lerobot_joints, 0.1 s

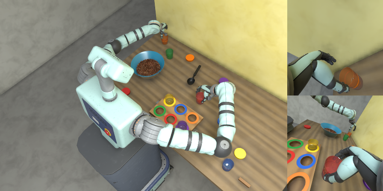R joints 48 68 -35 101 137 -85 1, 444 -220 134, -33 16 -93, 43 90 0, 45, tips 13 10 105, 18 68 105, 3 68 105. L joints 68 41 -44 55 50 -70 71, 732 319 99, 16 7 -99, -92 -36 -17, 70, tips 12 2 104, 18 -80 105, 3 -81 105. Torso joints 239. Base. Camera -177 -607 1292, 30 46 -83, 70 -70 -13
{"right_j1.pos": 47.9, "right_j2.pos": 68.4, "right_j3.pos": -35.3, "right_j4.pos": 101.2, "right_j5.pos": 136.6, "right_j6.pos": -85.0, "right_j7.pos": 0.6, "right_grip.pos": 56, "right_thumb_x.pos": 13.5, "right_thumb_y.pos": 10.2, "right_thumb_z.pos": 104.8, "right_index_x.pos": 17.7, "right_index_y.pos": 67.9, "right_index_z.pos": 105.4, "right_middle_x.pos": 3.5, "right_middle_y.pos": 68.1, "right_middle_z.pos": 105.1, "left_j1.pos": 68.1, "left_j2.pos": 41.2, "left_j3.pos": -44.1, "left_j4.pos": 55.3, "left_j5.pos": 49.6, "left_j6.pos": -70.4, "left_j7.pos": 71.1, "left_grip.pos": 87, "left_thumb_x.pos": 12.3, "left_thumb_y.pos": 2.4, "left_thumb_z.pos": 104.0, "left_index_x.pos": 17.6, "left_index_y.pos": -80.4, "left_index_z.pos": 105.0, "left_middle_x.pos": 3.4, "left_middle_y.pos": -80.7, "left_middle_z.pos": 105.1, "t1.pos": 238.7, "forward.pos": 0.0, "left.pos": 0.0, "turn_left.pos": 0.0}

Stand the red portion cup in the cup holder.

{"right_j1.pos": 47.8, "right_j2.pos": 69.0, "right_j3.pos": -35.8, "right_j4.pos": 106.4, "right_j5.pos": 140.4, "right_j6.pos": -88.2, "right_j7.pos": -0.6, "right_grip.pos": 38, "right_thumb_x.pos": 13.6, "right_thumb_y.pos": 14.3, "right_thumb_z.pos": 104.6, "right_index_x.pos": 17.7, "right_index_y.pos": 65.4, "right_index_z.pos": 105.4, "right_middle_x.pos": 3.5, "right_middle_y.pos": 65.9, "right_middle_z.pos": 104.7, "left_j1.pos": 68.2, "left_j2.pos": 41.1, "left_j3.pos": -44.1, "left_j4.pos": 55.3, "left_j5.pos": 49.6, "left_j6.pos": -70.4, "left_j7.pos": 71.1, "left_grip.pos": 87, "left_thumb_x.pos": 12.2, "left_thumb_y.pos": 2.4, "left_thumb_z.pos": 104.1, "left_index_x.pos": 17.6, "left_index_y.pos": -80.6, "left_index_z.pos": 105.0, "left_middle_x.pos": 3.4, "left_middle_y.pos": -80.9, "left_middle_z.pos": 105.1, "t1.pos": 238.6, "forward.pos": 0.0, "left.pos": 0.1, "turn_left.pos": 0.0}
